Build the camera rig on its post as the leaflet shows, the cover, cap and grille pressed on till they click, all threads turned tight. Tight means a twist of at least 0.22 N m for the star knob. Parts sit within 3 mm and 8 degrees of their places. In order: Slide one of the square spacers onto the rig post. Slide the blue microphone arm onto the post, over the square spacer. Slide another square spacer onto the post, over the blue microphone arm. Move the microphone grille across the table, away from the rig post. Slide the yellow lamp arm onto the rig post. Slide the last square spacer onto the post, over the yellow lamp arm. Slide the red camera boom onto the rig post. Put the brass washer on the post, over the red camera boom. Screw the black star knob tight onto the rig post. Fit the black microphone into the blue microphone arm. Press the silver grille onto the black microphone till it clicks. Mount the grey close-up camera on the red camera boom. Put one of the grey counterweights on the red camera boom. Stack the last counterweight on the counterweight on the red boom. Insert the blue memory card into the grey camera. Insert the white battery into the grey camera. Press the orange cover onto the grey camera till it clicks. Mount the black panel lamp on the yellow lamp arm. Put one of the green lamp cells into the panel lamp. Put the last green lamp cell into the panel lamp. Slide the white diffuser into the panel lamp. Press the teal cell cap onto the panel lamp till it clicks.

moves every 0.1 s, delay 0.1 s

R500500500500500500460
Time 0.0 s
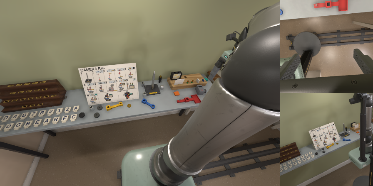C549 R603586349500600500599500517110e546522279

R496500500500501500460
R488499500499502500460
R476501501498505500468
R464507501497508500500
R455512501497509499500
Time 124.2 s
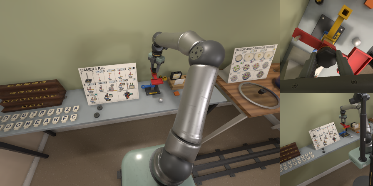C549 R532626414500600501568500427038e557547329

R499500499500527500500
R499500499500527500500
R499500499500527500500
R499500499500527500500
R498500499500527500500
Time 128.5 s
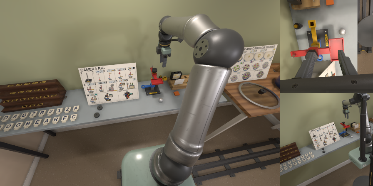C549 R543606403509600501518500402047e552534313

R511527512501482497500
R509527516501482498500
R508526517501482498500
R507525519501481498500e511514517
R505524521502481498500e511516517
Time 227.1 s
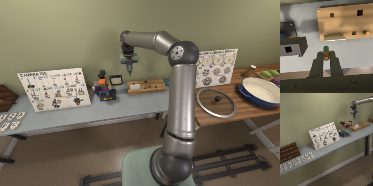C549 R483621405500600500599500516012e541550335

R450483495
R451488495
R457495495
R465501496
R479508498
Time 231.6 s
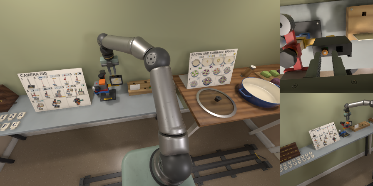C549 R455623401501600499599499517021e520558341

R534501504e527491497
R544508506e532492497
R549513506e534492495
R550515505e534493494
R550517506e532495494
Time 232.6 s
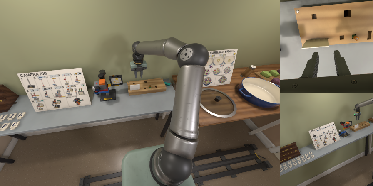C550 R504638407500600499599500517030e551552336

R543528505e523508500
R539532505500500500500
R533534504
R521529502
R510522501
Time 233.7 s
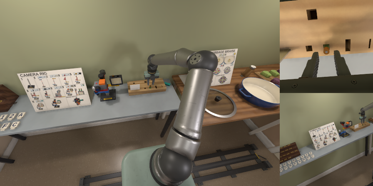C550 R526660410500600500599500517030e564560339

R500515501500500501500
R500511500
R500506500
hold
R500500500
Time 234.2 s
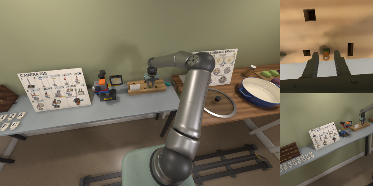C550 R526666410499600499599501517030e564563341

R500500500500500500470
hold
hold
hold
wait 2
R500492500e503497497
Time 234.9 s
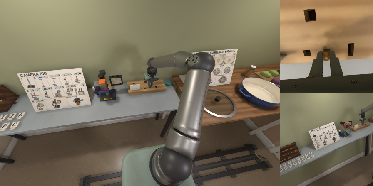C549 R526666410499600500599501517012e564563341

R500482500e503493494
R500474500e500489491
R497469499e498487490
R487463498e493485491
R476460497e487484492
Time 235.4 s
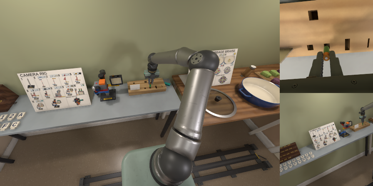C550 R526655410499600500599501517012e564558337

R467462497e482486494
R462465496e479489496
R459468495e478491498
R457469495e477493500
R455472496e476495501
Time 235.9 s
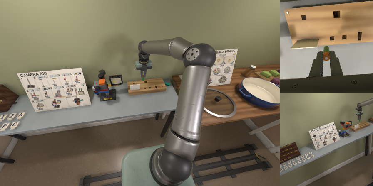C549 R508635408499600500599501517012e554551334

R455474495e474498502
R454475495e473500503
R453476495501500500500e472502504
R452480495e470504505
R452483495e469506506
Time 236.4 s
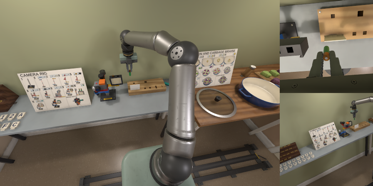C549 R483620405500600500599500517012e540550336

R458489495e472507506
R468497496
R481505498
R492510500
R499508500
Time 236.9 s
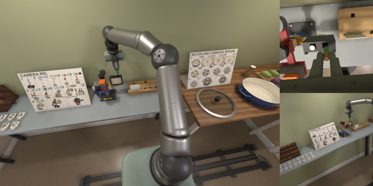C549 R463616403500600500599500517012e527554338

hold
hold
hold
hold
R500502500
R500505500499500500500
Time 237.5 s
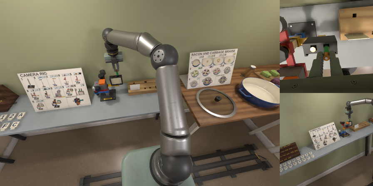C549 R462618403499600500599500517012e526554339

R500506500
R500505500
R500505500
R500506500
R500506500
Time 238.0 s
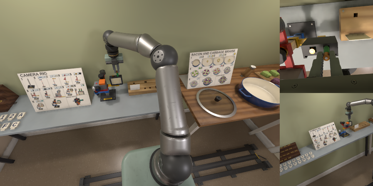C549 R462621403499600499599501517012e526555339

R500505500
R500505501
R500505500
R500506500
R500506500
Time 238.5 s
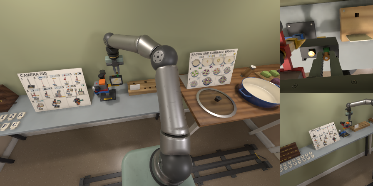C549 R462624403499600499599501517012e527556340

R500506500
R500505500
R500505500
R500505500
R500505500
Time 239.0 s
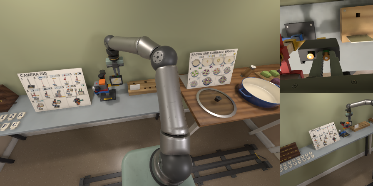C549 R462627403500600499599501517012e527557340

R500505500
R500506500
R500505500
R500503500
hold
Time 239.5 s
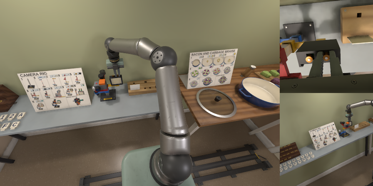C549 R462630403500600499599501517012e527557341

hold
R500501500499500500510
R500501500499500500509
hold
hold
R500496500
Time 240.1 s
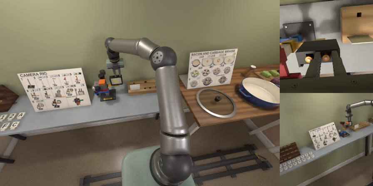C549 R462630403500600499599501517022e527558341

R500487500
R502479500e503496497
R505475500501501500500
R516477501501501500540
R528479501501500500540
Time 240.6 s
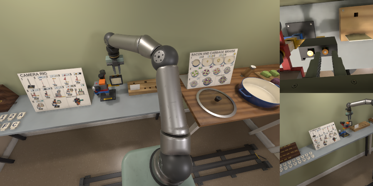C550 R463622403500600499599501516021e527555339

R537487501500500500540
R540498501500500500537
R538513501501500500500e527493492
R534526501501501500500e525498496
R528536501e520502500
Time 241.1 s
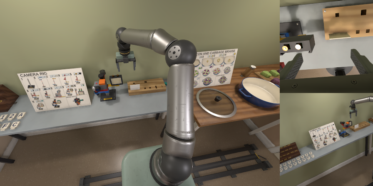C549 R482619404499600501599500516098e540549334

R521542500501500500500e514505504
R514545500501500500500e510509507
R508545501501501500500e505511510
R505540501e502511510
R502531500e501510508
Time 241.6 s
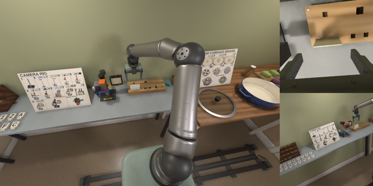C550 R493642404499600503599500515098e547552337

R500519500e500506505
R500508500e500502502
hold
hold
hold
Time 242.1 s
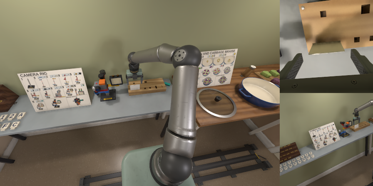C549 R493651404499600503599500515098e547555339

R500507500501499500500
R500515500502498500500
R500516499
R500512499
R500507500
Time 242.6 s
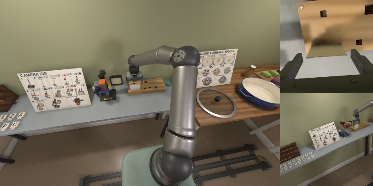C549 R493656404499600505599500516098e547556340

hold
hold
R500500500501500500460
R500500500500500500460
R500500500500500500460
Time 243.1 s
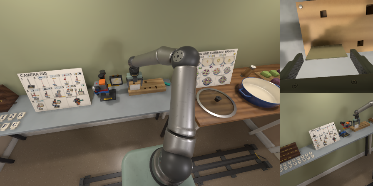C549 R493658404499600505599500516082e547557341

R500500500500500500490
R500500500500500500490
R500500500500500500490
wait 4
R500491500
R500481499
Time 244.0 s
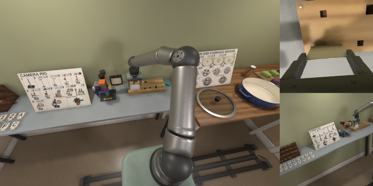C549 R493658404499600505599500516081e547557341

R499471497e503489490
R496463494499500500500e503486487
R490458486e498482483
R484456480499500500500e494479480
R478456477e491481481
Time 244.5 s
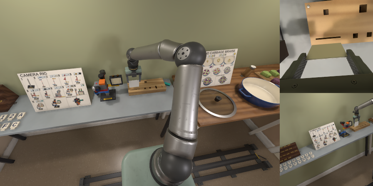C550 R491641400499600504599500516081e547549334

R474458479498500500500e488485485
R469460484e483490492
R464461491e479496498
R462465500498499499500
R461470508
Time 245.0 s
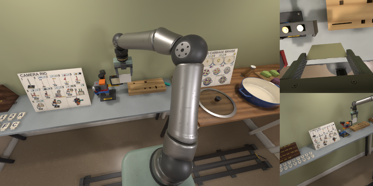C549 R476617391499600503599500516081e540542327

R465481515499500500500
R472491516
R484503512
R493510506500500500500
R498508502
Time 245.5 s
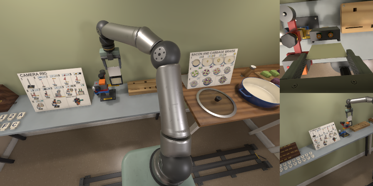C550 R459609397500600500599500517081e526550334

R500503501
hold
hold
hold
R500502500
R501504500
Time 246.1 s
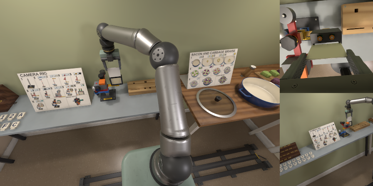C549 R459611397500600500599500517081e525551335

R501505500
R500505500
R500505500
R500504500
R500504500
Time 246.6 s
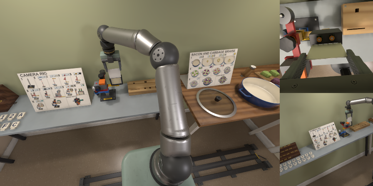C550 R459613397500600500599500517081e525551335

R500504500
R500503500
hold
hold
hold
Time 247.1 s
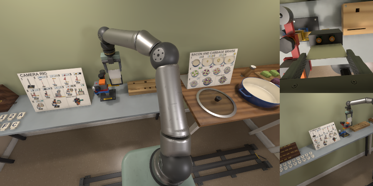C549 R459615397500600500599500517081e525551336

R500509500
R500519500e504505505
R500525500e504507507
R500526500
R500523500
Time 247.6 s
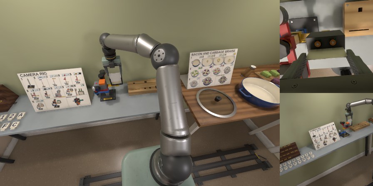C550 R459623397500600500599500517081e526553338

R500518500
R500510500
hold
hold
R500500500500500500510
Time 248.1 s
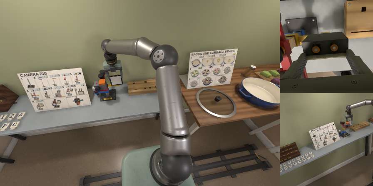C549 R459630397500600500599500517081e527555339

R500500500500500500508
R500498500
R500490500
R500483500
R503481501500499500500
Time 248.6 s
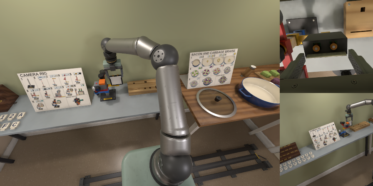C550 R459627397500600500599500517089e527554339

R509483503500498500460
R523489507500495500460
R536494511500492500482e525496499
R546499514500490500500e530498500
R551502515500490500500e531499499
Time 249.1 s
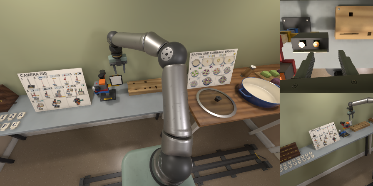C549 R471620401500600501597500526041e533552337

R552504515500490500500
R551506516500489500500
R551509516499489500500
R552510516499489499500
R552511516500489499500e528508501
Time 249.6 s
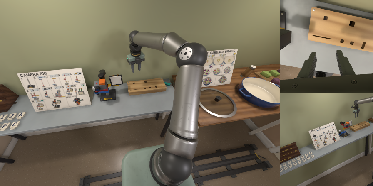C549 R500624410499600500589501546041e549552336

R551512515501489500500e529510502
R550515515500490500500e527512502
R549516515500490500500e524513503
R549518515500489500500e523515503
R549520515500489500500e522518504
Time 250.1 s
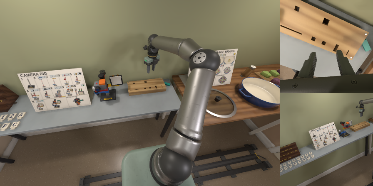C549 R528632418499600500578501563041e564558337

R547523515500489500500e521520505
R546525514501490499500e520521506
R544528513501490499500
R542531513500489500500
R538536512500489500500
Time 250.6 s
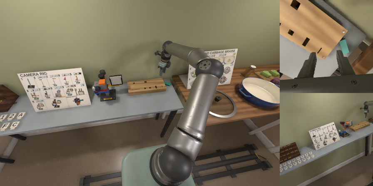C549 R554646426500600500563500578041e576569340

R534540511500489500500
R528543508500490499500
R521545506501490499500
R512538504501492500500e508524505
R505528502500495500500e505519503
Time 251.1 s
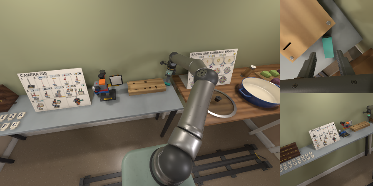C549 R569669431500600500546500589041e582585344

R501515501500497500500
hold
hold
hold
R499509499
R499516499
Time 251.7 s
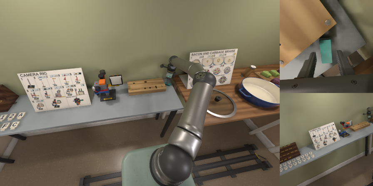C549 R570674431500600500542500591041e583590346

R499517500
R500512501
R500507500
hold
hold
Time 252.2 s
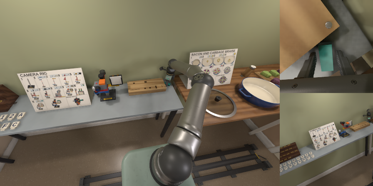C550 R570681431500600500542500591041e583594347

R501500500500500500460
hold
R500500500
hold
hold
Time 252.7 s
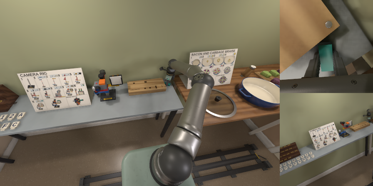C549 R570681431500600500542500591024e583594347

hold
R500490500
R500479500
R500469499
R499465500
R495468497500497500500e501483493
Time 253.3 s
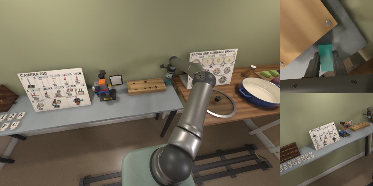C550 R570673431500600500542500591024e582589345

R489473493500493500500e502483492
R479480485500490500500e502479490
R468486477500488500500e502477488
R462493473500487500500e500478488
R458498471500486500500e498481490
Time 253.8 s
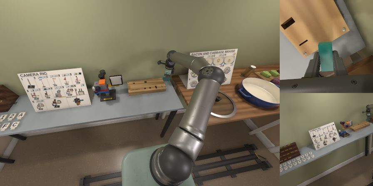C549 R560660425500600500529500596024e583578340

R457502470499486500500e497484493
R458504470499486500500e496487495
R458506470499486501500e494490497
R457507470500486501500e492492499
R458508471500486500500e491493501
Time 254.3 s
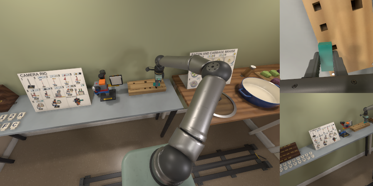C549 R537661408500600500502500600024e581569336

R458510471500487500500e488495504
R458512471499491500500e485496506
R459513471e483496507
R460514472e480497508
R461516472e479499509
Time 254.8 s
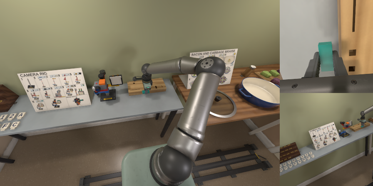C550 R514667392500600500484500599024e573566339

R464517475e479502510
R470518479
R481518487
R492516495
R498510499
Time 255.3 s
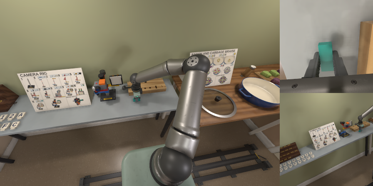C549 R497676380500600500484500599024e562567344

hold
hold
hold
R501504500
R500508500
